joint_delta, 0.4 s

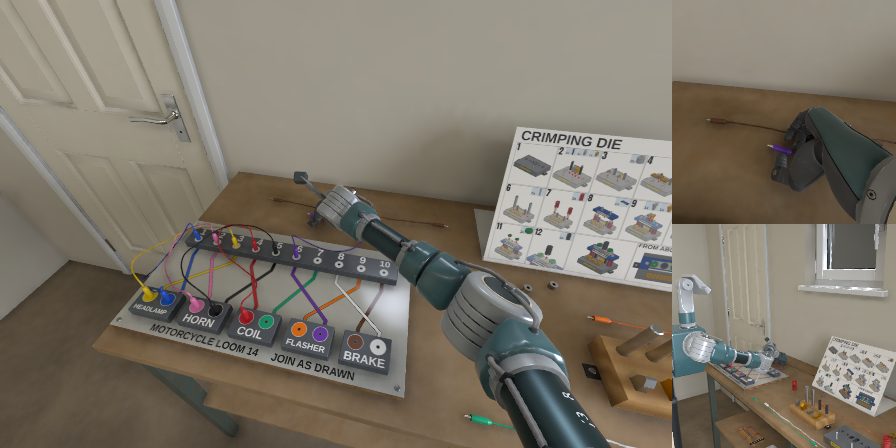R joints 65 -2 -75 55 31 -48 90, 695 218 851, 10 53 -84, 98 -19 0, 11, tips 18 28 106, 17 66 108, 6 43 74, -10 41 66, -21 39 60. Torso joints 665. Base. Camera 135 19 1390, 70 18 -69, 24 -97 0

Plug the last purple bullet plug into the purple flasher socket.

R503498479487507516512501t500500500i500500500m500500500r500499500l500500499 T501 B500500500
